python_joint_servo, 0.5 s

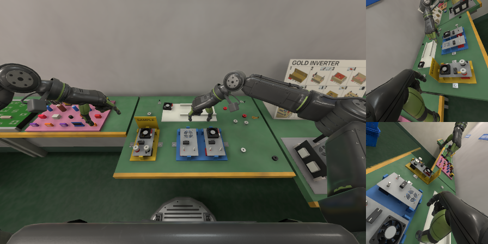R joints 85 40 -87 96 106 -59 -41, 475 -76 71, 5 -1 -100, 2 100 -1, 46, tips 15 5 124, 15 88 125, 6 44 74, -10 40 66, -22 39 59. L joints 81 80 -71 111 108 -66 -25, 419 304 146, 0 0 -100, -58 82 0, 59, tips 15 4 124, 15 -97 125, 7 -44 74, -10 -40 66, -21 -39 59. Torso joints 340. Base. Head 0 50. Camera 99 1 500, 64 0 -77, 0 -100 0
right.servo_j([1.478, 0.704, -1.521, 1.670, 1.853, -1.023, -0.708])
right.gripper.move(0.046)
right.move_thumb(0.015, 0.005, 0.124)
right.move_index(0.015, 0.088, 0.125)
right.move_middle(0.006, 0.044, 0.074)
right.move_ring(-0.010, 0.040, 0.066)
right.move_little(-0.022, 0.039, 0.059)
left.servo_j([1.416, 1.400, -1.235, 1.944, 1.880, -1.157, -0.444])
left.gripper.move(0.059)
left.move_thumb(0.015, 0.004, 0.124)
left.move_index(0.015, -0.097, 0.125)
left.move_middle(0.007, -0.044, 0.074)
left.move_ring(-0.010, -0.040, 0.066)
left.move_little(-0.021, -0.039, 0.059)
torso.move(0.340)
base.move(0.000, 0.000, 0.000)
head.move(-0.002, 0.872)

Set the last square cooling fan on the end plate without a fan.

right.servo_j([1.489, 0.301, -1.538, 1.197, 1.791, -0.959, -0.748])
right.move_middle(0.006, 0.043, 0.074)
left.servo_j([1.416, 1.403, -1.235, 1.947, 1.881, -1.157, -0.444])
